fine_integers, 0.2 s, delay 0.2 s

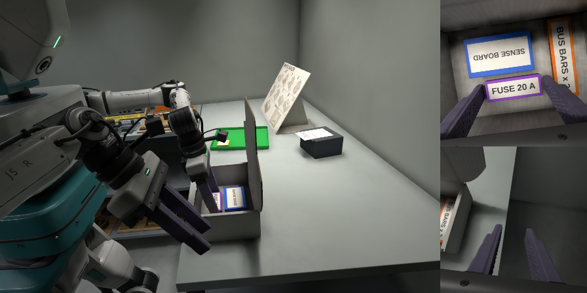R 452 -220 140, 57 0 -82, 0 -100 0, 39. L 464 38 19, 21 0 -98, 0 -100 0, 97. Base. Camera 509 -562 467, -2 91 -42, 100 -2 -10
45207,-21963,14042,29930,13,9435,3855,46436,3794,1897,-31222,41,-3285,9747,0,0,0

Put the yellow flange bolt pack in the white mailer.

45207,-21962,14038,29931,14,9433,3855,46212,3802,6655,-31232,40,-3299,9748,2,0,0
